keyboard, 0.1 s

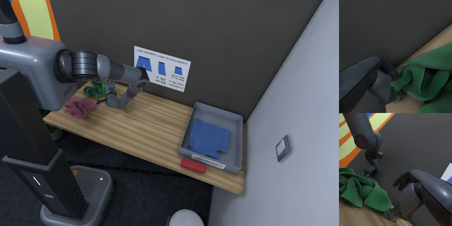R -334 870 1100, -17 70 69, -17 -71 68, 64, tips 17 6 124, 27 87 125, 6 87 124, -16 87 121. L -501 934 1286, 1 100 10, -31 9 -95, 38, tips 17 -19 124, 26 -74 125, 6 -74 125, -15 -75 121. Base. Camera 954, 9 69 72, 99 -14 0

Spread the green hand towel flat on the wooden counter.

L> x9 thumb 0 -2 0 index 0 3 0 middle 0 3 0 ring 0 1 0
